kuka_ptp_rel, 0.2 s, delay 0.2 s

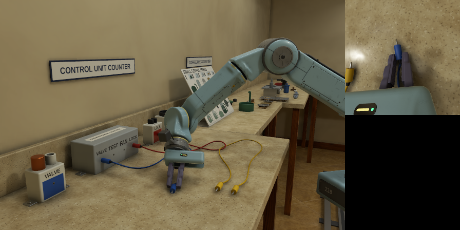R joints 10 53 -2 79 45 67 42, 720 16 15, 29 69 -67, 92 -38 1, 13. Torso joints 463. Camera 867 686 336, -21 -95 -21, -98 22 0

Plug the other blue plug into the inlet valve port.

PTP_REL {A1 -0.66, A2 -1.00, A3 -0.88, A4 -0.40, A5 0.16, A6 0.62, A7 3.40}
GRIP(0.0)
